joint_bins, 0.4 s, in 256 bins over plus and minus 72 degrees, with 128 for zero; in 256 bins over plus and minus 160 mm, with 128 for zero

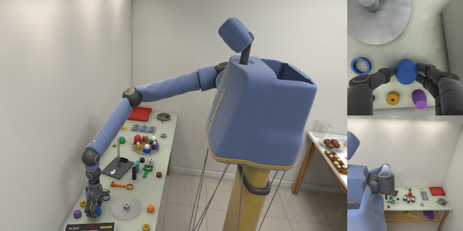R joints 74 -1 -113 66 -63 -6 81, 761 162 808, 0 0 -100, 21 98 0, 48, tips 0 -35 176, 15 35 178, -15 36 178. Torso joints 922. Base. Camera 406 1218 1979, -3 -89 -46, -100 -1 8

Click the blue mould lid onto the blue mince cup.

133 132 132 137 123 127 132 54 128 131 126 128 124 127 128 124 127 128 128 128 128
